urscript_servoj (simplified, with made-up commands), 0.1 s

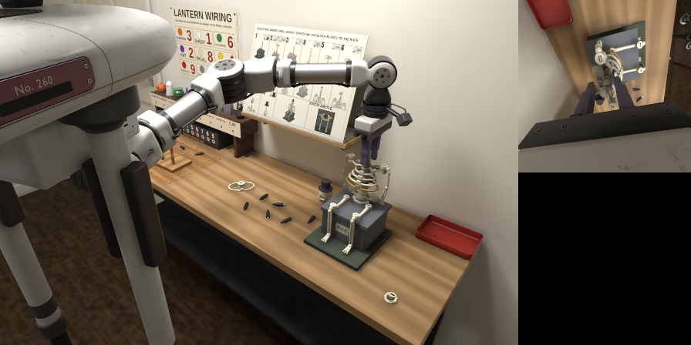R joints 13 106 94 68 74 92 32, 658 -465 1039, 0 -1 -100, -92 39 0, 34. Torso joints 661. Base. Camera -227 -495 1482, 81 31 -50, 35 -94 -2
servoj([0.2281, 1.8501, 1.6404, 1.1925, 1.2829, 1.6017, 0.5566])
rq_move(177)
set_torso([0.661])
set_base([0.000, 0.000, 0.0000])

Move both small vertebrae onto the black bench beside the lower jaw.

rq_move(219)
set_base([0.000, 0.000, -0.0001])
